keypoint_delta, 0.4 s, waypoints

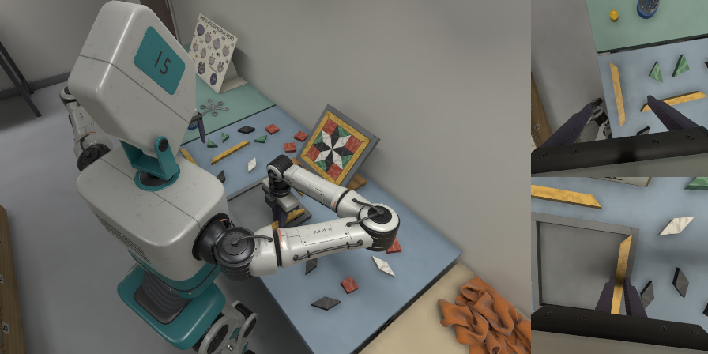R 29 873 593, 0 100 0, 57 0 -82, 20. L -335 831 934, 0 100 0, 83 0 56, 128. Camera 927, -2 74 67, 100 2 0

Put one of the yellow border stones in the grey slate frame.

R498504501504500496498500505 L500500500
